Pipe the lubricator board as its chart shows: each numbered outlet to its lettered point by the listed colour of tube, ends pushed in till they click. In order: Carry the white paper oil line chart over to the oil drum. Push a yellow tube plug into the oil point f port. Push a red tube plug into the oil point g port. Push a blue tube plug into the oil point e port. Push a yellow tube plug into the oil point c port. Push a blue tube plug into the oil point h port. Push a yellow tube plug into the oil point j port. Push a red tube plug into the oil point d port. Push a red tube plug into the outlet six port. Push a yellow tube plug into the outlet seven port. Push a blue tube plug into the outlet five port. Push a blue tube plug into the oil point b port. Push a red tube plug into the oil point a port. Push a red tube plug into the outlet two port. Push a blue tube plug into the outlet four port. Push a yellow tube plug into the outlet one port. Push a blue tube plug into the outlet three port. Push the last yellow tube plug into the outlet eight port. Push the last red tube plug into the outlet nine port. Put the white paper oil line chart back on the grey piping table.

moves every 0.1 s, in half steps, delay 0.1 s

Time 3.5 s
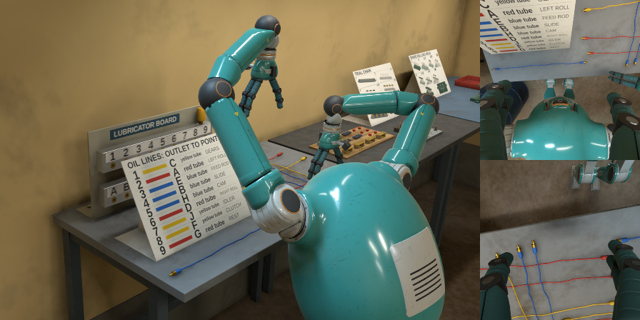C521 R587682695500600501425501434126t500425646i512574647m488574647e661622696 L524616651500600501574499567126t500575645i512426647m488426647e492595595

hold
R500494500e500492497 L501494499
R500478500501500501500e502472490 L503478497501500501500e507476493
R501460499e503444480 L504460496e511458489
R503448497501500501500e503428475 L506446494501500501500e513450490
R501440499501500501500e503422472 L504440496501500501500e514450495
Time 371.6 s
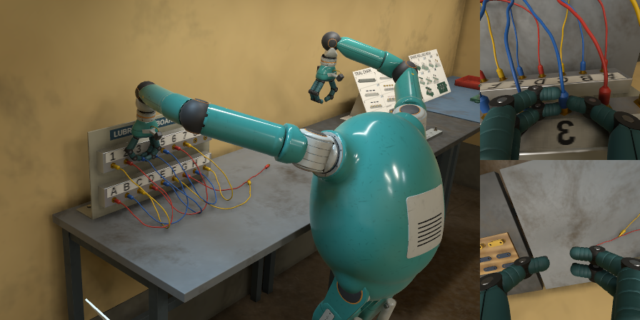C521 R590641772497600504422500437025t500479629i512520630m488520630e660609762 L430672676490599510425500434005t500516630i512493632m488495633e478614610

L494498506
L507498496
L509498494
hold
hold
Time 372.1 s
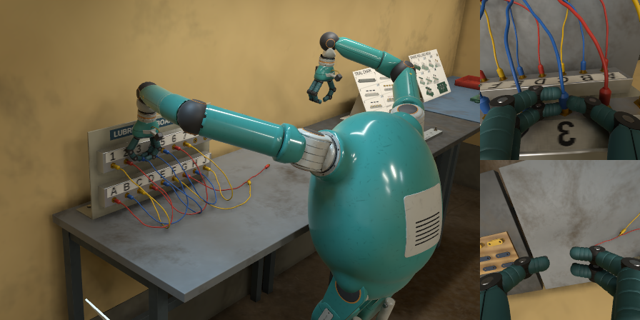C521 R588641773497600504422500438025t500479629i512520630m488520630e660609762 L431672676489599512425500434005t500516631i512494632m488496633e478613607

hold
L501498499t500478485
L500498500t500483489i500511491m500512490e503494503
Lt500494496i500498496m500498496
Lt500502500i500489499m500487499
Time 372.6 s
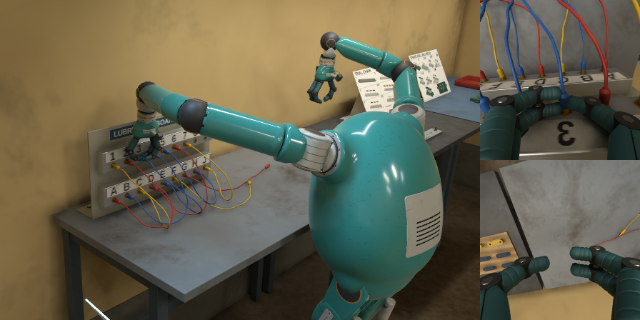C521 R589641773497600504422500437025t500479629i512520630m488520630e660608762 L431672676490599512425500434005t500516631i512493632m488495633e479613608

Lt500504500i500489499m500487498
Li500490500m500488499
Lt500502499i500496500m500495499
Lm500499500
hold
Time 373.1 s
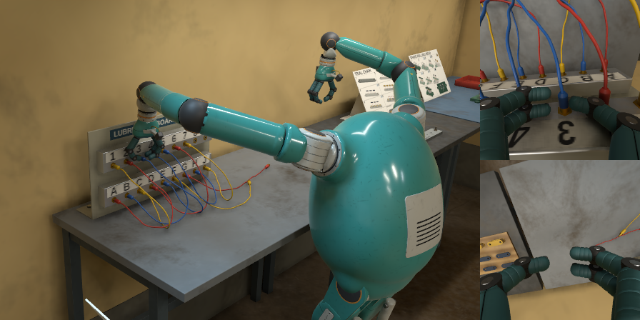C521 R589641773497600504422500437025t500479629i512520630m488520630e660608762 L431671676490599512425500434021t500519630i512481630m488481630e479612607

L509492492t500502500i500499500m500499500
L526474478500502500500
L539448465500504500500
L543422461500508500500
L547416485500514500500
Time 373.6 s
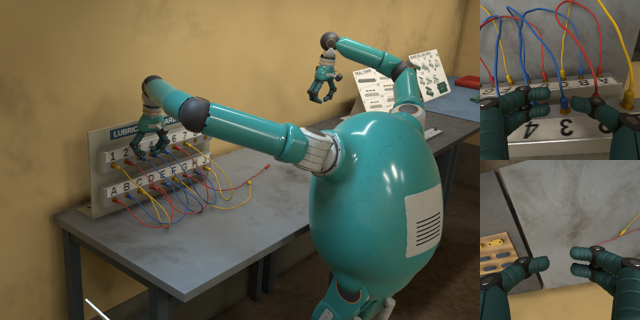C521 R589641773497600504422500437025t500479629i512520630m488520630e660608762 L437663670489599512423500436024t500521629i512480630m488480630e480610601

L553426523499520499500
L564448555499522499500e504474533
L577470573499522499500e502480542
L582486579499518499500e502484548
L584496578499516499500e502486557
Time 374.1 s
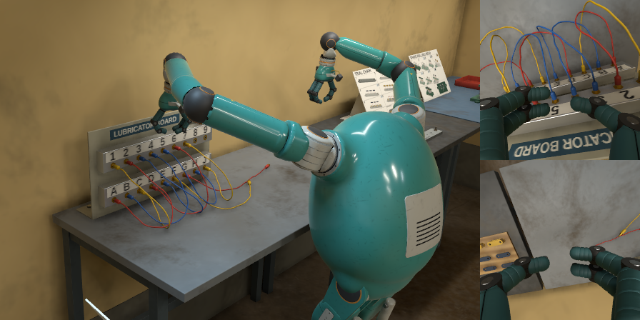C521 R589641773497600504422500437025t500479629i512520630m488520630e660608762 L457648683492599513412500452024t500521629i512480630m488480630e482602605

L584500578500516500500e503488558
L584500581501516499500
L584504581501516499500
L585504579500516500500
L584508578500516500500e517492575
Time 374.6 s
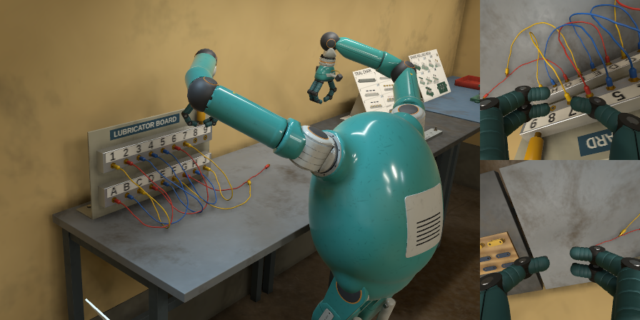C521 R589641773497600504422500437025t500479629i512520630m488520630e660609762 L480649705495599514406500466024t500521629i512480630m488480630e484600624

L582510579501516499500e523492578
L581514578501516499500e526498578
L584520578500516500500e530504580
L582530576500516500500e531512581
L578538575501516499500e533516577
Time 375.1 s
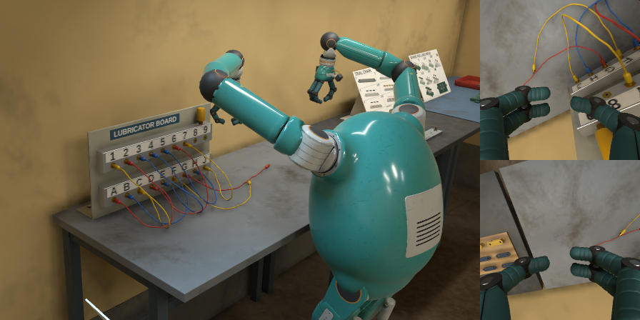C521 R589641773497600504422500437025t500479629i512520630m488520630e660608762 L503654727497599514402500481024t500521629i512480630m488480630e492600646

L572552569501516499500
L565566562503516500500
L550584546501516501500
L531600526500514500500e509548533
L513610513501510499500e498550518
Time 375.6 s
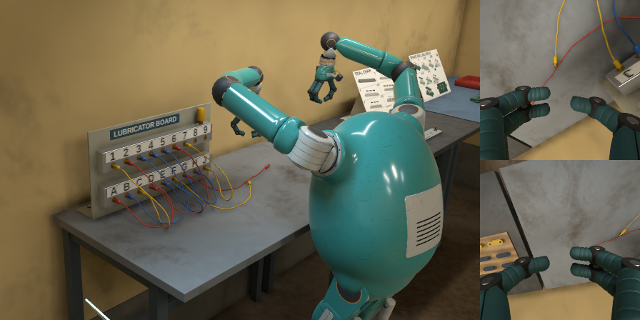C521 R589641773497600504422500437025t500479629i512520630m488520630e660609762 L518671741499599514400500495024t500521629i512480630m488480630e498608660

L503616503501508499500e493556513
L501618499500508500500e493562510
L500612500501506501500e496560510
L501588499501504499500e498548507
L501544499
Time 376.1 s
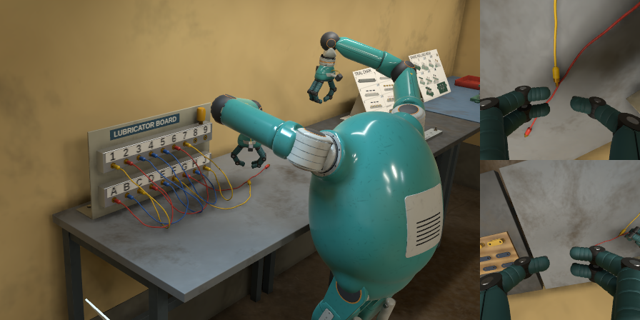C521 R589642773497600504422500437025t500479629i512520630m488520630e660609762 L519704742501599514400500502024t500521629i512480630m488480630e497626665

hold
hold
hold
L510528493500486500500
L519556488499476501500
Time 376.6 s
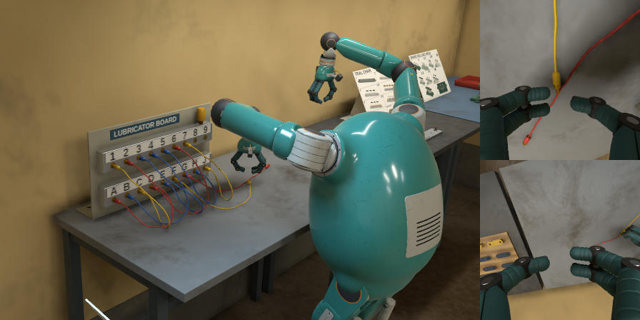C521 R589641773497600504422500437025t500479629i512520630m488520630e660608762 L519705742500599515400500501024t500521629i512480630m488480630e498627665

L517556489499484501500
L507538496501494501500
L501528499
L500520500
hold
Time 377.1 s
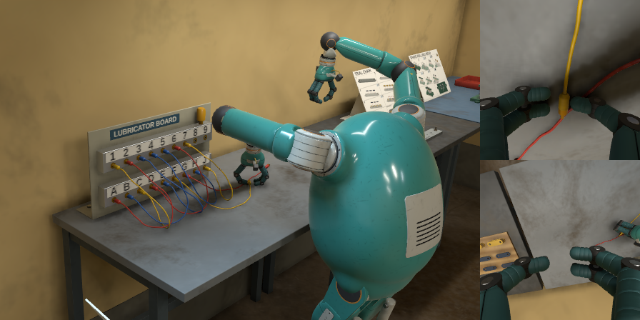C521 R589641772497600504422500437025t500479629i512520630m488520630e660608762 L522717740498599515401500490024t500521629i512481629m488480630e499633667

Lt500500501
Li500499502
L500508500
Li500498502
Lt500496501i500502502m500504500
Lt500495501i500503502
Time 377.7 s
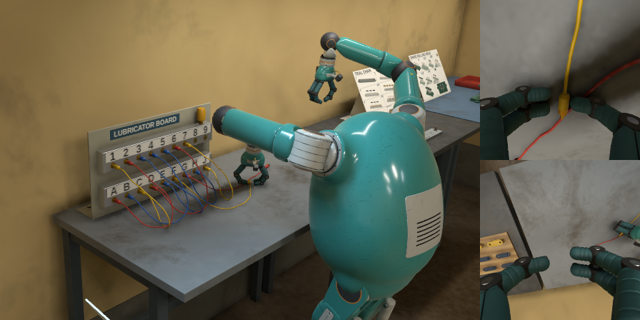C521 R589642772497600504422500437025t500479629i512520630m488520630e660609762 L522717740498599515401499490023t500521629i512481629m488481630e499633667

Li500504502m500505501
Lt500497500i500504501m500505500
Lt500497501i500504501m500505500
Li500504501m500505500
Lt500497501i500503501m500505500
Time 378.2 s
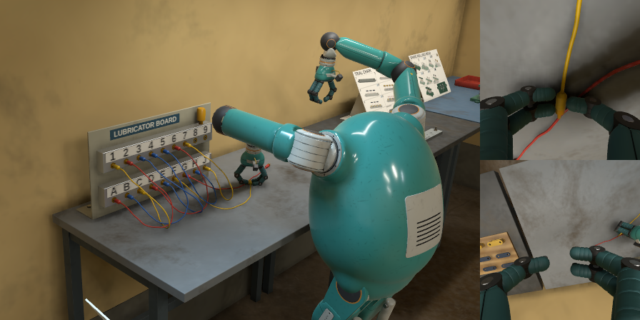C521 R589641772497600504422500437025t500479629i512520630m488520630e660609762 L522717741498599515401499490011t500516629i512488629m488488631e499633667

Lt500502501i500504501m500500499
Li500504501m500499499
Lt500497498i500502499m500504498
Lt500488494i500506496m500510495
Lt500482489i500511493m500515492
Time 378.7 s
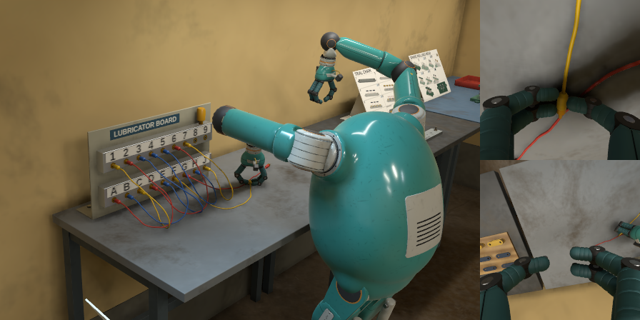C521 R589641773497600504422500437025t500479629i512520630m488520630e660609762 L522717741498599515401499490009t500516628i512490629m488490630e499633667

Lt500482489i500513493m500515491
hold
Lt500482489m500516491
hold
Li500514493
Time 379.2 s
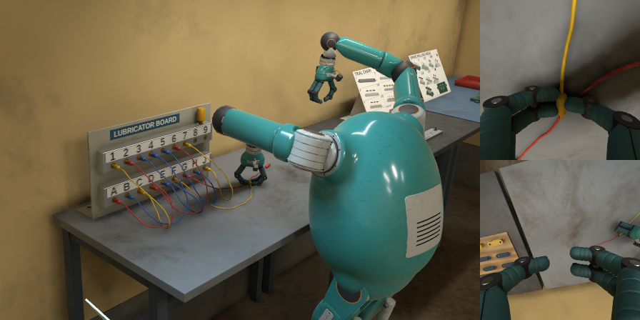C521 R589641772497600504422500437025t500479629i512520630m488520630e660608762 L522717740498599515401499490006t500513628i512491629m488491630e499633667

L501502499
L497480500499500499500
L493452501499498499500e497468494
L483416508500494500500e499448493
L474398511497492500500t500484490i500512493m500515492e500446492
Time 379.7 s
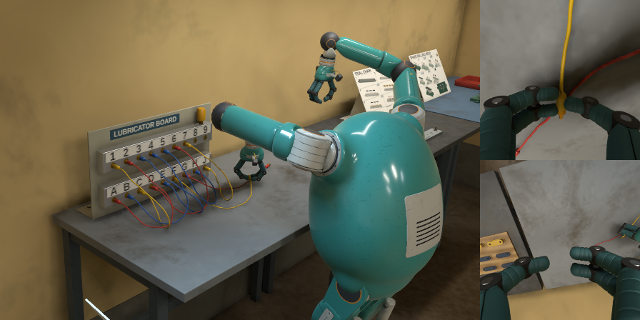C521 R589641773497600504422500437025t500479629i512520630m488520630e660609762 L521710741498599514401500489005t500513629i512491630m488491630e498630666

L467392512496490499500t500487492i500510494m500513493e502450493
L463392514496488499500e506452497
L459394515494486500500e511456500
L456394512496486501500e516458502
L455396505497484500500e511458497
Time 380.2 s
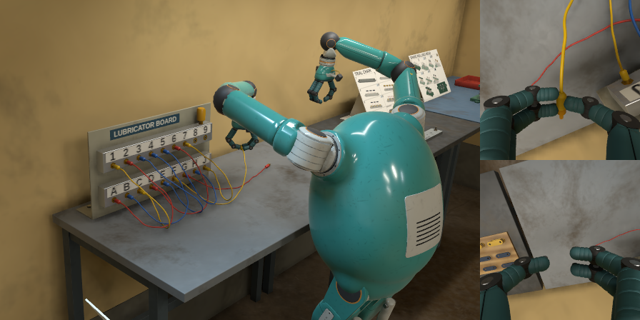C521 R589641773497600504422500437025t500479629i512520630m488520630e660608762 L510677744497599511403500476005t500513629i512491630m488491631e500614665

L451398495500482500500t500485491i500511494e507456490
L447414474501480501500e491460470
L443418452506476503500t500484490i500512493m500514492e474454444
L442456426506470503500e455466419
L443484407507464504500e445476400
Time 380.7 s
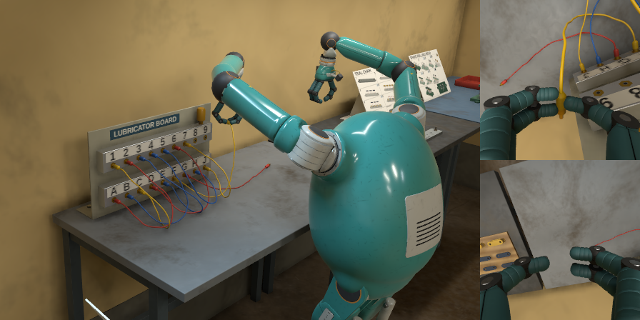C521 R589641773497600504422500437025t500479629i512520630m488520630e660608762 L495655734494599513410500456005t500513629i512490630m488491631e495602653

L451518406504456504500e451492403
L458544413501452501500e463502422
L460576441499458499500t500484489i500513492m500515491e472520454
L465588473497470497500e482532487
L479562493
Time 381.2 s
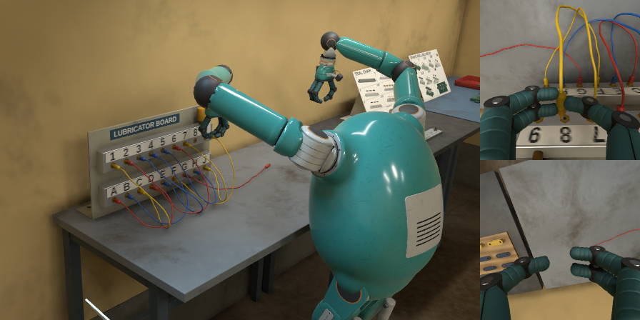C521 R589641772497600504422500437025t500479629i512520630m488520630e660609762 L483669715488599511433500426005t500513629i512491630m488491631e485605635

L494520500500496500500
Lt500483488i500514492m500516490
hold
hold
hold
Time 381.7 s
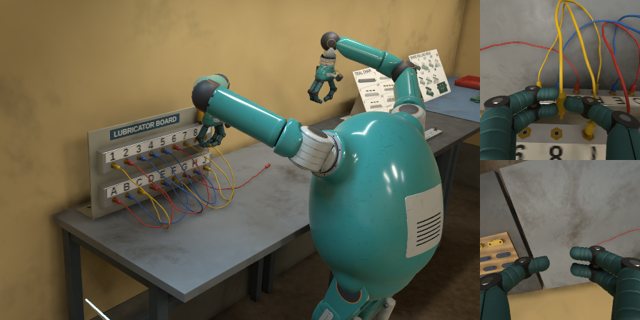C521 R589641772497600504422500437025t500479629i512520630m488520630e660608762 L482672715488599511434500425005t500513629i512491630m488491631e485606635

L499502501
hold
hold
hold
L486502517496508496500
L474502531492514491500
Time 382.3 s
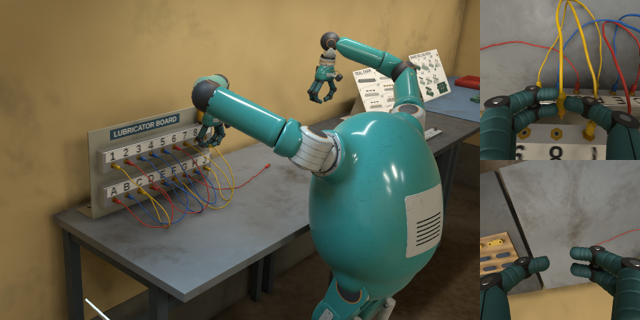C521 R589641773497600504422500437025t500479629i512520630m488520630e660608762 L482672716488599511434500425005t500513629i512491630m488491631e485606636

L470502532493510493500
L474500525497504497500
L484500515
L490500510
L489500511
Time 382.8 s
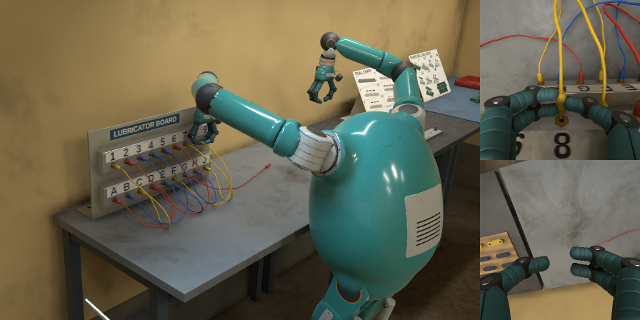C521 R589641773497600504422500437025t500479629i512520630m488520630e660608762 L475672722493600507429500429005t500513629i512491630m488491631e487610644

L487500513
L491500508
Lt500481486i500515490m500517489
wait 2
L491498508
L487498513
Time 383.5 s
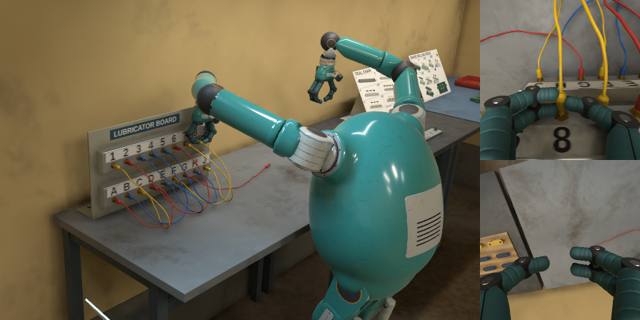C521 R589641772497600504422500437025t500479629i512520630m488520630e660608762 L474672724493600507429500429005t500513629i512491630m488491631e488611647

L484496515
L480496517
hold
hold
hold
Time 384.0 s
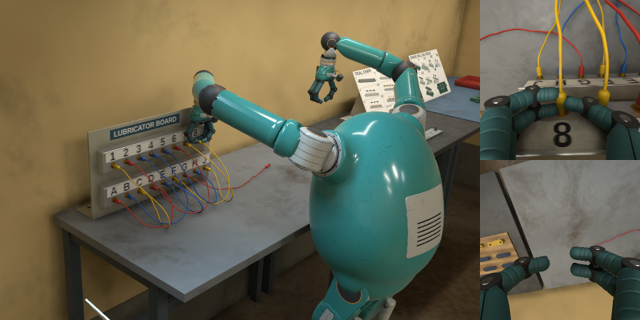C521 R589641772497600504422500437025t500479629i512520630m488520630e660609762 L472672725494600506429500430005t500513629i512491630m488491631e489612649

hold
L497498503
L506498494e496486484
L507500493
hold
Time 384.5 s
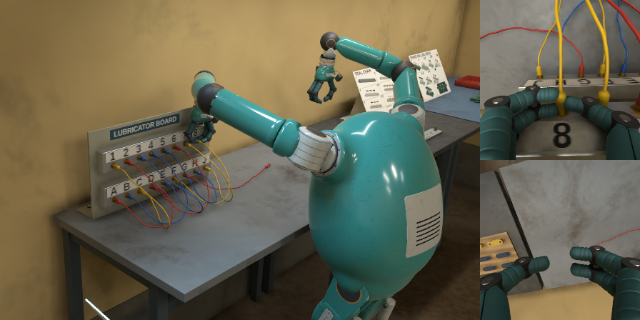C521 R588642773497600504422500437025t500479629i512520630m488520630e660609762 L473672725493599507429500429005t500513629i512491630m488491631e488610647

hold
hold
L504500499t500486490i500511493m500513492
L500500500t500495497i500504498m500505498
Lt500501500i500499500m500499500
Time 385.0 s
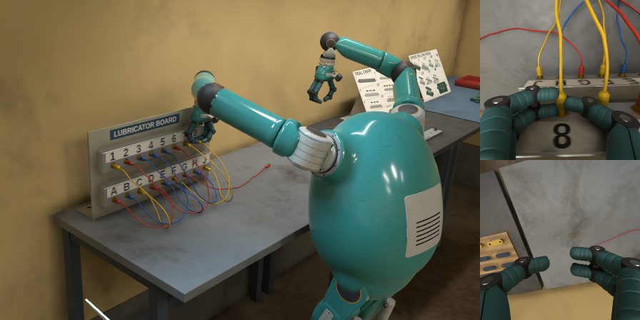C521 R589641773497600504422500437025t500479629i512520630m488520630e660609762 L473672725493600507429500429005t500513629i512491630m488491631e488611647

L500500500t500502500i500498500m500498500
Lt500503500i500497500m500497500
Lt500504500i500496500m500496500
Lt500506500i500493499m500491499
Lt500503500i500495500m500494499
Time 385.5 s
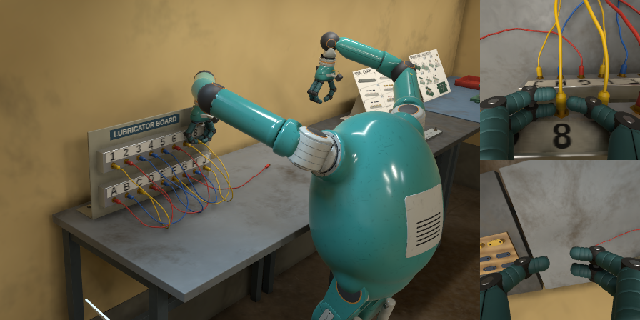C521 R589641773497600504422500437025t500479629i512520630m488520630e660609762 L473672725493600507429500429016t500519630i512485630m488485631e488611647

Lt500501500
L501498499t500501500i500497500m500498500
L514484483i500497500m500498500
L529468467
L524450444
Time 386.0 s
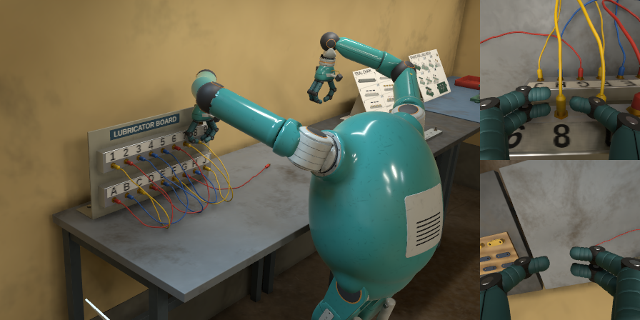C521 R589642773497600504422500437025t500479629i512520630m488520630e660609762 L475670722493599507429500429023t500521629i512481630m488481631e488610646

L507440424499498499500
L483436413497496497500e487466421
L468442409496494496500e491472419
L472450402e491480416
L486452399497496497500e496484409
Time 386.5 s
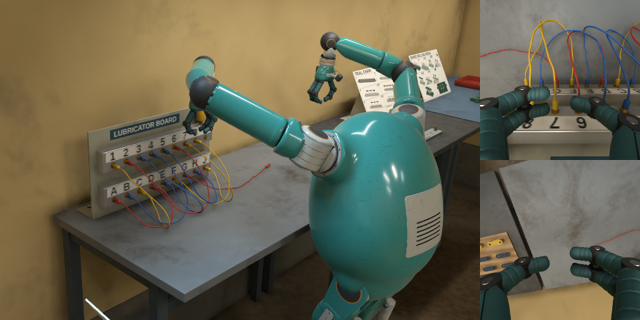C521 R589641773497600504422500437025t500479629i512520630m488520630e660608762 L472653697494600506431500427024t500521629i512480630m488480631e484600620

L502458395497496497500e500488408
L514458394497496497500
L522464393
L523466400496496499500
L515478435
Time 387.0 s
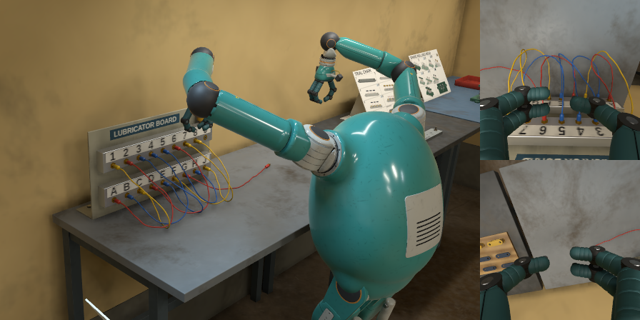C521 R589641773497600504422500437025t500479629i512520630m488520630e660608762 L476642669495600504434500425024t500521629i512480630m488480631e485599594

L505492476
hold
L500500503
hold
B500502501
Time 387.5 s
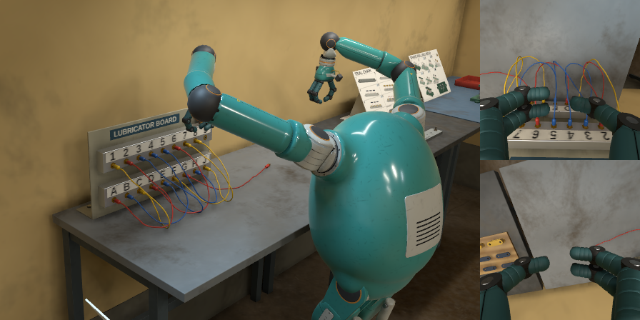C521 R589641773497600504422500437025t500479629i512520630m488520630e660608762 L477641666496600503434500424024t500521629i512480630m488480631e486599592

B500507502
B501512504
B501516506
L496502498 B501521508
B501525509
